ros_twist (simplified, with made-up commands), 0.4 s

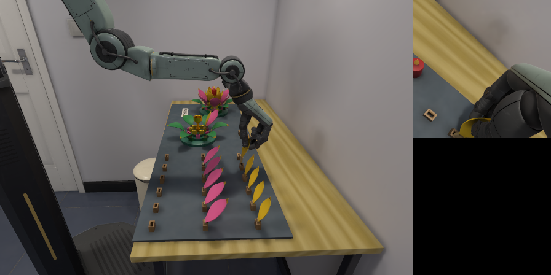R 507 -368 113, -21 6 -98, 80 -57 -21, 0, tips 19 48 148, 31 63 150, 8 65 149, -13 49 78. Base. Camera -52 -815 509, 56 68 -47, 77 -64 0

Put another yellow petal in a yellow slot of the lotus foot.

twist: {linear: {x: 0.019, y: 0.138, z: 0.105}, angular: {x: 0.03, y: 0.00, z: 0.39}}
gripper: {position: 0.000}
thumb: {thumb_x: 0.000, thumb_y: 0.000, thumb_z: 0.000}
index: {index_x: 0.000, index_y: 0.000, index_z: 0.000}
middle: {middle_x: 0.001, middle_y: -0.003, middle_z: -0.001}
ring: {ring_x: 0.000, ring_y: 0.000, ring_z: -0.006}
cmd_vel: {linear: {x: 0.000, y: 0.000}, angular: {z: 0.000}}
